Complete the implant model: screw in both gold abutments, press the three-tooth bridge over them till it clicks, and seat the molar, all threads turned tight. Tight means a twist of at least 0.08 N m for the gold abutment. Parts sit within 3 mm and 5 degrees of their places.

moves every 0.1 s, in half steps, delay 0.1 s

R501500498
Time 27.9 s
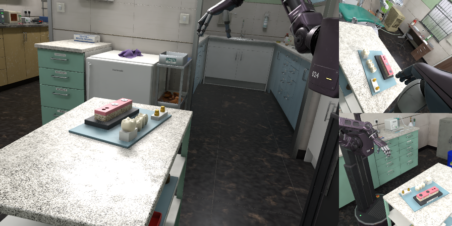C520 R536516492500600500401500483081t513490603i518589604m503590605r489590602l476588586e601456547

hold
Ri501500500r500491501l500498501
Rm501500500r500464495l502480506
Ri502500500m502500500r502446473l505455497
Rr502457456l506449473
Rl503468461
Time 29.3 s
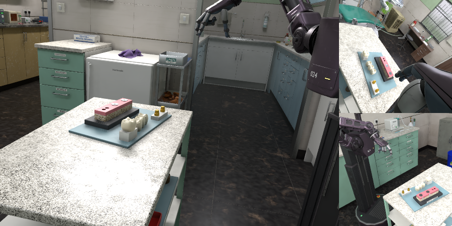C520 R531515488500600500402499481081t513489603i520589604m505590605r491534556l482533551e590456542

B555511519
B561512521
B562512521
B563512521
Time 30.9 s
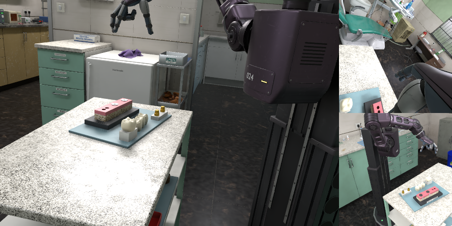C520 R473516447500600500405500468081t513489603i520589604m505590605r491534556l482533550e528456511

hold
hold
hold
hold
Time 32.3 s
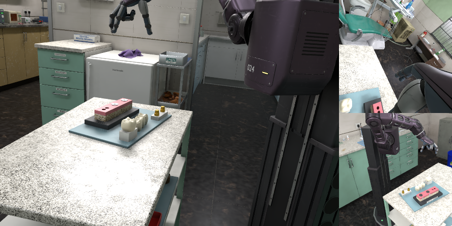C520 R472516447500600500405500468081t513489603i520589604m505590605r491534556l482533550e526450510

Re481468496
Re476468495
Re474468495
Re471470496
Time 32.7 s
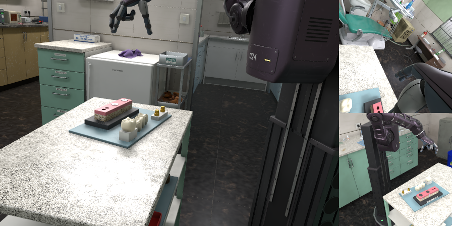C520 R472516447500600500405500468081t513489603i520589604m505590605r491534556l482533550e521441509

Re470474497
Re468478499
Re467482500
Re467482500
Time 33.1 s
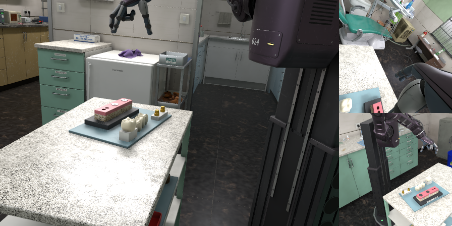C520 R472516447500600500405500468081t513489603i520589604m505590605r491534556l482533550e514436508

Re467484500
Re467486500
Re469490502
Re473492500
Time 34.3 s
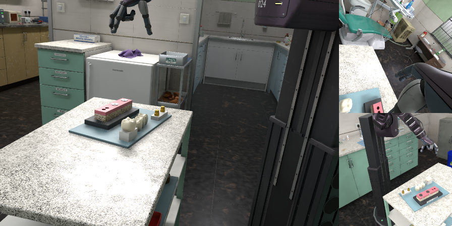C520 R472516447500600500405500468081t513489603i520589604m505590605r491534556l482533550e501431508

hold
hold
hold
R507510508500486500500t500503501i500496501m500496500
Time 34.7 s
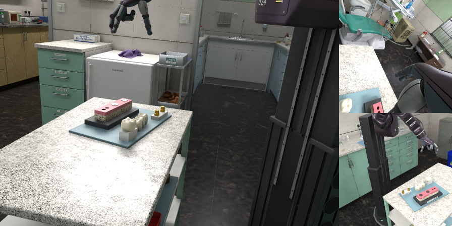C520 R472516447500600500405500468081t513489603i520589604m505590605r491534556l482533550e500431507

R514526518499470502500t500512501i500485501m500488500
R520546533499442502500m500488500
R526560542498416503500t500512500i500489500m500488500
R528564543498404503500t500511500i500489500m500488500
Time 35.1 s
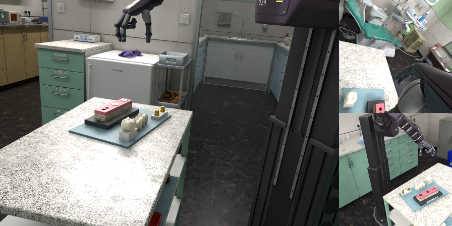C520 R476525453499600499424499434061t513502605i520574605m505577605r491534556l482533550e506438519

R527560540498406503500t500513500i500489500m500488500
R523550532499430502500t500513500i500489500m500488500
R518536523500458500500t500510500i500495500m500495500
R510518510500482500500t500503500i500496500m500495500
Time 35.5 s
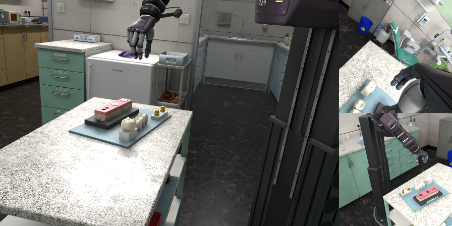C520 R480535459499600497463497407035t513515605i520562606m505564605r491534556l482533550e506440521

Rt500503500m500496500
Rt501509498i500493499m500494499r500500499l501500499
Rt500502500i500499500m500499500r501500500l501500500
Ri500501500
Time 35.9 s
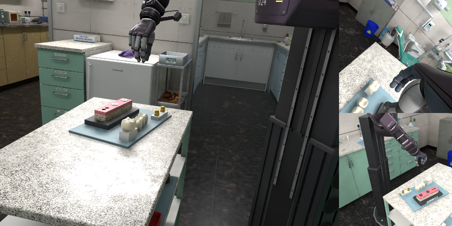C520 R481536460499600497468497405022t513522604i520557605m505558605r492534555l482533550e506441521

hold
Rr499500500
R502498497r499500500
hold
R501498496
hold
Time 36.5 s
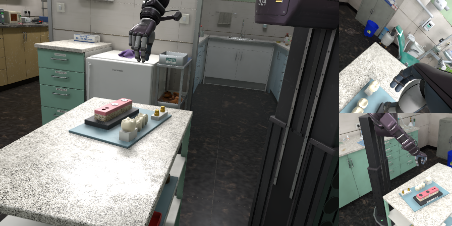C520 R481536460499600497467497406027t513520605i520559605m505560605r491534555l482533550e506441521

hold
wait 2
R499498502496498502500
R494498505492494504500
R490498513487492508500
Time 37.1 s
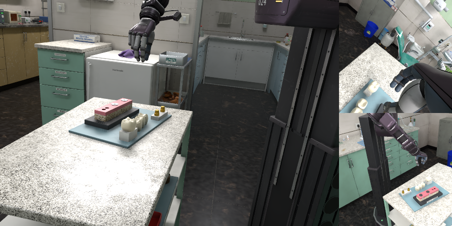C520 R480536461497600494469494405027t513520605i520559605m505560605r491534555l482533550e507442522

R493502520484488511500e536542545
R498510529484486511500e548558556
R507524538486482509500e550572553
R516538542490478507500e552582547
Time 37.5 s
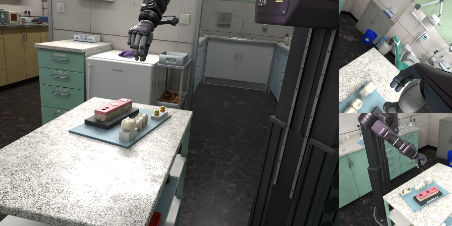C520 R479537465492598484478483404027t513520605i520559605m505560605r491534555l482533550e513449529

R525552544496476505500e554588541
R532568544504476501500e554592531
R537578540510478497500e547592518
R541582536512480494500e540588510
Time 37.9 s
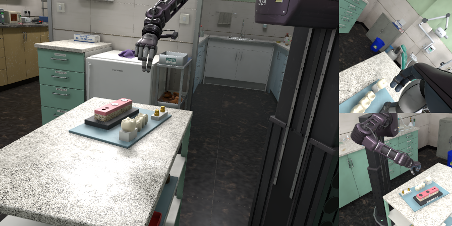C520 R484549474493598480494480402027t513520605i520559605m505560605r491534555l482533550e524466538

R537576528515482494500e533578502
R533566522515486494500e527564498
R525550514512490494500e518546496
R515530506508494496500e512530497
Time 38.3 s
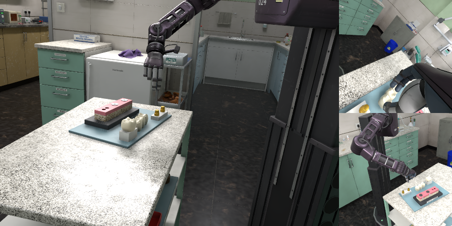C520 R491563480499599489505489401027t513520605i520559605m505560605r491534555l482533550e531483539

R506512502e504512498
hold
hold
hold
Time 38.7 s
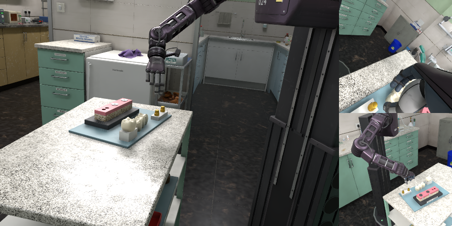C520 R493566481501600491506491401027t513520605i520559605m505560605r491534555l482533550e532487538

R500514497500476500500
R500530497502448501500
R498542496502424501500
R498546496500412500500e450574443
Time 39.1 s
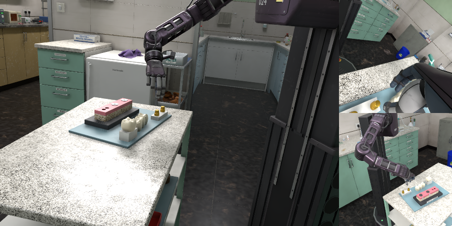C520 R493570481502600492529491405027t513520605i520559605m505560605r491534555l482533550e532493536

R499548494500416500500e440552443
R500548497502434501500e444532451
R501542498503462500500e464518465
R502532501e480510480
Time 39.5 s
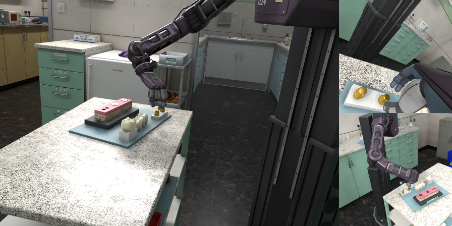C520 R492581481506600494574491433027t513520605i520559605m505560605r491534555l482533550e520506523

R503518500e493504492
Re498500499
hold
hold
Rt500506500i500495500m500495500
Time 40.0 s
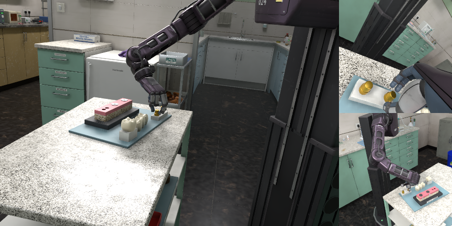C520 R493584481506600494575492434027t513520605i520559605m505560605r491534555l482533550e519506522

hold
Ri500494500m500495500
Rt500505500i500494500m500495500
Rt500505500i500494500m500495500
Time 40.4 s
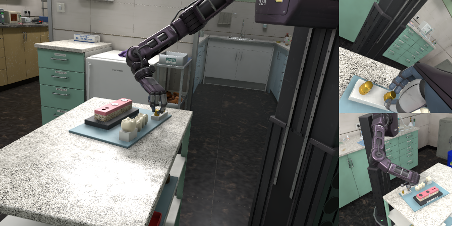C520 R493584481506600494575492434016t513525605i520554606m505555605r491534555l482533550e519506522

Rt500505500i500494500m500495500
Rt500501500i500494500m500494500
Rt500502499i500498499m500498499
Rt500508497i499496498m500497498r500500499l500500499
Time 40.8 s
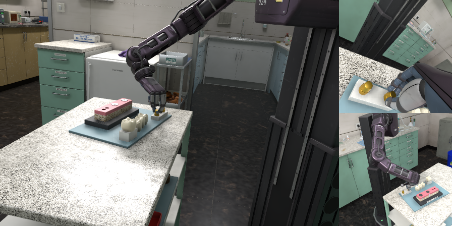C520 R493583481506600494575492434009t513527605i520548606m505549606r491534555l482533550e519506522

Rt501515495i499495497m500496497r500500497l500500498
R500496497t502518494i498493497m500494497
R500480497m500493497l501500498
R500460497500496503500t502515495r500500498l501501498e491462518
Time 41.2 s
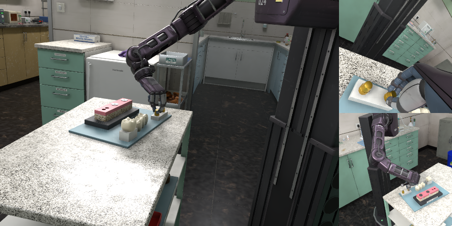C520 R493582481506600495575492434007t512530604i520548605m506550605r491534553l482533548e519506523

R500438497508474513500i498492497m499492496r500500498e479438524
R498426496516452522500r500500498l500500498e470430520
R483436492513436522500e461450498
R466456489508432516500r500500498l500500498e450464477
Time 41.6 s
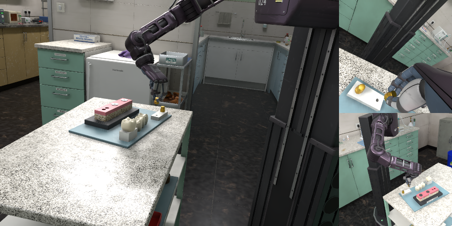C520 R491569481494600502590506458007t512530604i520549605m505550605r492534551l482533546e513494526

R452478487503430510500e430462457
R442492487501428506500e419456442
R440498487502430501500r500501498l500501498e422454434
R431500486502422501500e423456420
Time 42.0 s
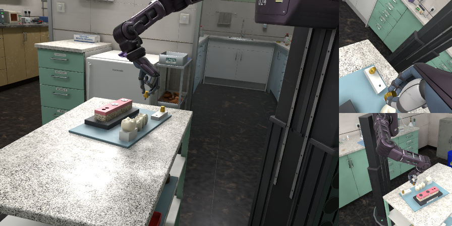C520 R481567478489599499599511501007t512530604i520549605m505550605r492534549l482533545e502488519

R416502485502404501500e423460400
R410504483506398492500e426464375
R416504482517406478500e429468335
R430504483524430475500r500501499l500501500e451486336
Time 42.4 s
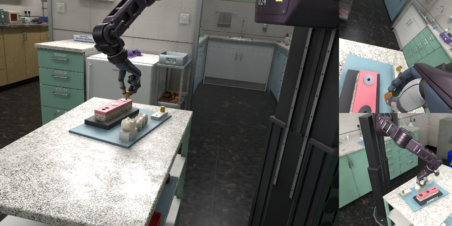C520 R465568476495600496579506561007t512530604i520549605m505550605r492535548l482534543e487480499

R452504487518460486500e476504385
R480508493509484494500e495514444
hold
hold
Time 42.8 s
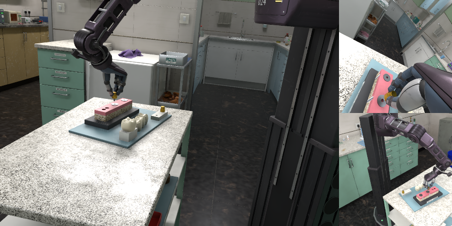C520 R456569474505600506561492579007t512530604i520549605m505550605r492535547l482535543e480479475

hold
hold
hold
hold
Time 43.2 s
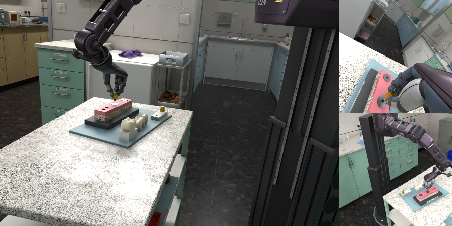C520 R456569474505600506561492579007t512530604i520549605m505550605r492535547l482535543e480479474

R504500501
R506500502
hold
hold
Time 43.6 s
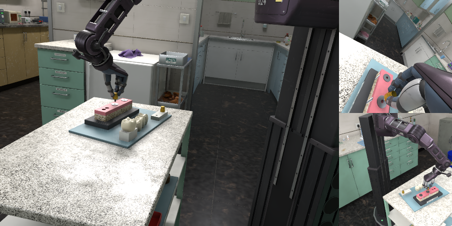C520 R457569474505600506561492579007t512530604i520549605m505550605r492535547l482535543e480479474

hold
R501502496500500497500
R499506494501500496500e502510481
R500506497e498510479
R501506498e500508490
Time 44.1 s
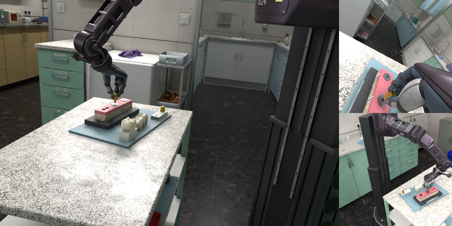C520 R456570474507600507561491579007t512530604i520549605m505550605r492535547l482535543e480480473

R503504500
R503504500
R503504500
R504506498
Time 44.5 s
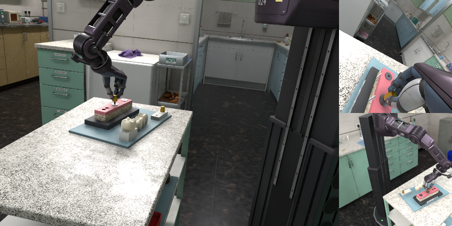C520 R456572474507600507561490579007t512530604i520549605m505550605r492535547l482535543e480482471

hold
R501500498
hold
hold
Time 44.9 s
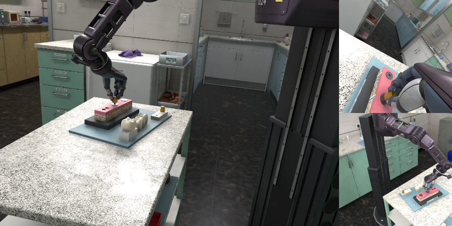C520 R456572474507600507561490579007t512530604i520549605m505550605r492535547l482535543e480482471

hold
R503502500
R501506498
hold
R501500498500504500500
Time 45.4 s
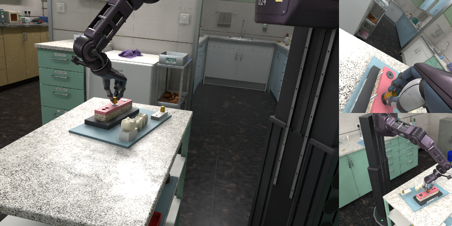C520 R456573474507600507561490579007t512530604i520549605m505550605r492535547l482535543e481484471

R502500501495532506500t502512496i499493498m500493497r500501500
R503500502489564514500t502510497i499495499m500494498
R505500504490592517500t502511496i499494498
R505500504495610514500t502513495i499493497m500493497
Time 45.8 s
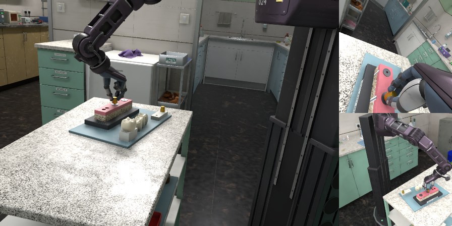C520 R456573474502600501581498558007t512529604i520548606m505550605r492536547l482535543e481484474

R504500501498618506500t502515495m500492497e510518540
R503500500500618503500i499494498m500493497
R503500500502620501500t503516494
R503500500500620500500
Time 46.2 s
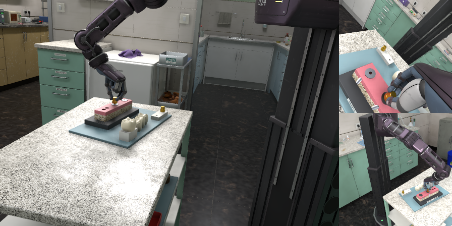C520 R457573474498600500598502481007t512529605i520547605m505550605r492536547l482535543e483487483

R504500501499622502500e532496601
R504500501499620502500
R504500501500620500500
R504500501500620500500
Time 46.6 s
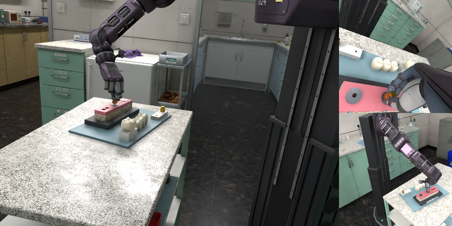C520 R457573474499600502542502409007t512529604i520547605m505550605r492536547l482535543e491484506

R506500499500618500500
R504500498500620500500
R504500498500620500500
R504500495500618500500
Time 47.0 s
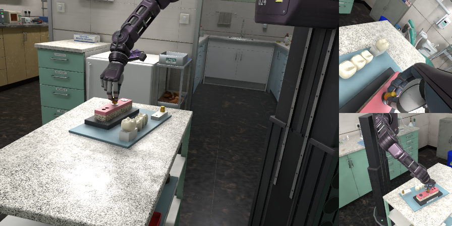C520 R457573474500600502461502408007t512529604i520547605m505550605r492536547l482535543e499478518

R502498494497618500500
R502498494498618499500e500500500
R501498496500620500500t504516495e509530504
R502498497502618497500e510550500
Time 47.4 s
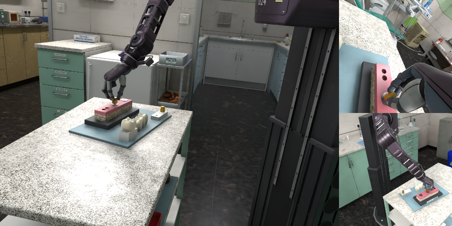C520 R457573474501600500410501457007t512528604i520547605m505549605r492536547l482535543e499475518

R504500498501618498500
R502500497500620497500
R501500496500620500500e461528438
R501500496500620500500e457520430
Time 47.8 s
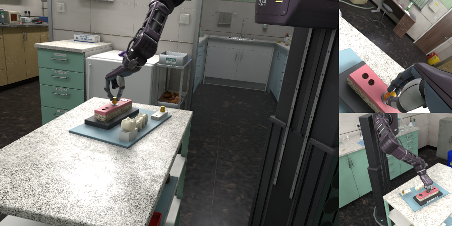C520 R457573474502600499412502547007t513529605i520547605m505550605r492536547l482535543e496485512

R501500496500620500500e455506424
R500500497500616500500e452490417
R500500497500604500500e457480420
R500498497500586500500e469486437
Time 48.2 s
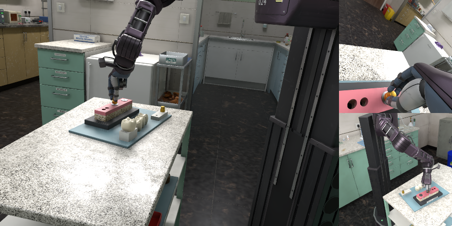C520 R457573474501600498473502596007t513529605i520548605m505550605r492536547l482535543e486484496

R500498497500552500500
R500498497500522500500
hold
hold
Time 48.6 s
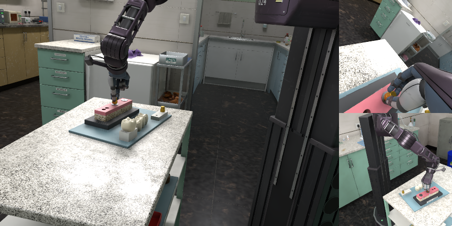C520 R456573474500600498496502600007t512530605i520548605m505550605r492536547l482535543e485484492

Rt503512496i499495498m500494498e496494495
R502498497500494500500t501504499i500498499m500498499
R503498500500468500500t500499500i500501500m500501500
R503500502500438500500t500497500i500503500m500503500e503482520
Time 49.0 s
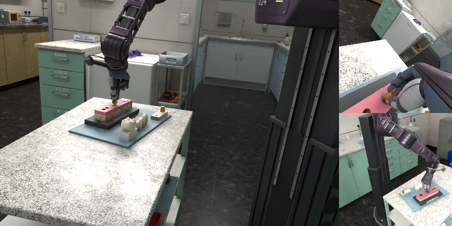C520 R456573474501600498487502599008t513529605i521549605m505551605r492536547l482535543e485482492

R504502501500412500500t500495500i500505500m500505500
R506502499500396500500t500495499i500506500m500506500r500498502l501498502e525494561
R504500498500388500500i499504500m500502500r500497503l500499502e544510588
R503498500499388502500t500498500r500498505l500499505e557516595
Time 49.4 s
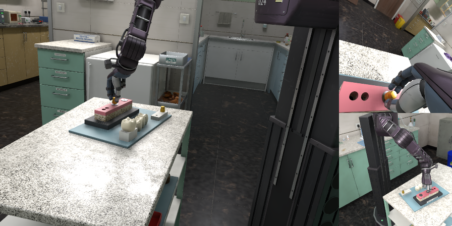C520 R457574474502600499426503568019t513523604i520554605m505556605r492534549l482534544e489481503

R502498501499388502500l500500503e563512592
R503498500499388502500t500501500r500500503
R501498498500386500500t500501500l500500501e551492563
R501498498500386500500r500500502l500500501
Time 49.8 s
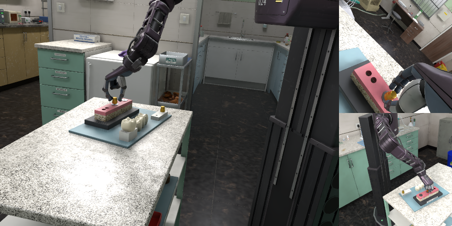C520 R457573474502600500400502504019t513523604i520555605m505556605r492534553l482534547e498482516

R500498500499388502500l500500501e511476518
R500498500497388500500r500500502l501499502
R500498500498386499500
R498498499499388502500e466486465
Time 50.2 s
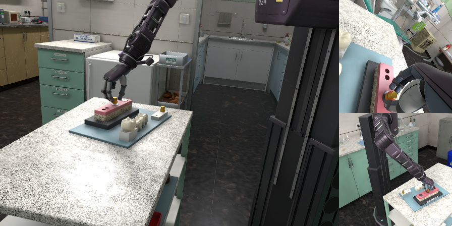C520 R457573474501600502434502425019t513524604i520555605m505555605r492533555l482533550e499476519

R498496496499386502500e472508464
R501498498501388498500e481534468
R504500501502388497500e483548462
R506500502501388498500
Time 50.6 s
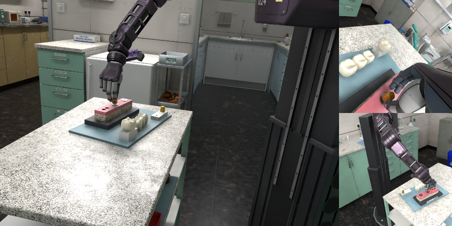C520 R456573474499600502508502400019t513524604i520555605m505555605r492533555l482533550e494480511

R506500499501386498500
R502500497501386498500
R502498494500386500500
R504498495500388500500
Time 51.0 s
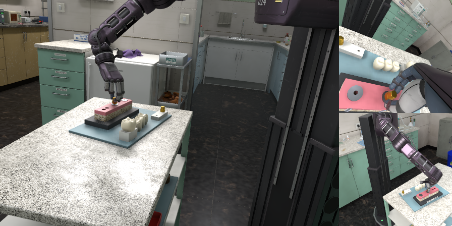C520 R457573474498600501577502437019t513524604i520555605m505555605r492533555l482533550e487487496

R504498498500386500500e475508419
R504498498501386498500e476492422
R502496497502388501500
R502496497502388501500
